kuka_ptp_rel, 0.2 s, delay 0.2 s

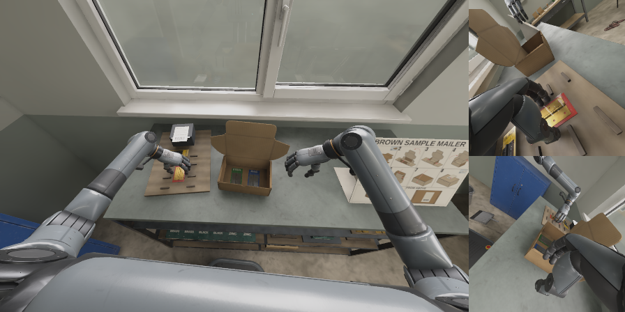R joints 9 42 -7 119 78 -91 -49, 463 -214 1029, 0 -1 -100, 10 99 -1, 44, tips 17 17 123, 26 77 125, 6 77 125, -15 77 121. L joints 14 44 -14 84 82 -78 -75, 516 316 888, 0 0 -100, -15 99 0, 56, tips 17 -10 123, 27 -81 124, 6 -83 124, -16 -80 121. Torso joints 796. Base. Head 5 52. Camera 124 6 1544, 61 5 -79, 9 -100 0

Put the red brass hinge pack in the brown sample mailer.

R: GRIP(44.1)
L: GRIP(36.3)
L: SET_thumb({thumb_x -0.1, thumb_y 0.5, thumb_z 0.0})
L: SET_index({index_x -0.1, index_y 1.2, index_z 0.0})
L: SET_middle({middle_x 0.0, middle_y 3.6, middle_z 0.1})
L: SET_ring({ring_x 0.7, ring_y 0.6, ring_z -0.4})
